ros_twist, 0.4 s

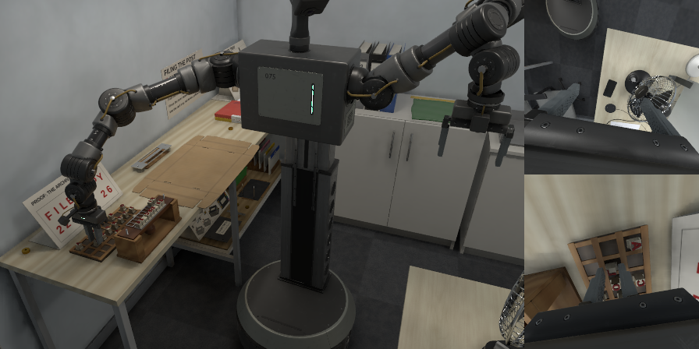R 532 -550 39, 0 0 -100, 5 -100 0, 25. L 354 525 501, 0 0 -100, 0 100 0, 110. Base. Camera 1315 448 976, -77 -36 -52, -41 91 -2

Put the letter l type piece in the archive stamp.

right_twist: {linear: {x: 0.000, y: 0.000, z: -0.012}, angular: {x: 0.00, y: 0.00, z: 0.00}}
right_gripper: {position: 0.025}
left_twist: {linear: {x: 0.000, y: 0.000, z: 0.000}, angular: {x: 0.00, y: 0.00, z: 0.00}}
left_gripper: {position: 0.110}
cmd_vel: {linear: {x: 0.000, y: 0.000}, angular: {z: 0.000}}
